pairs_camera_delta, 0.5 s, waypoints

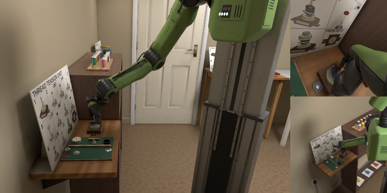R -244 125 1022, -3 95 32, -59 -27 76, 20, tips 17 23 106, 17 71 107, 7 44 74, -10 41 66. Base. Camera 516, 4 -94 -34

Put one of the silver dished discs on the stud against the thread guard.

position x=+8 y=-43 z=-26 rotation rx=+2.9 ry=-6.4 rz=-1.1 grip=-7 thumb thumb_x=+0 thumb_y=+4 thumb_z=-1 index index_x=+0 index_y=-5 index_z=-1 middle middle_x=-1 middle_y=+0 middle_z=-1 ring ring_x=+0 ring_y=-1 ring_z=+0
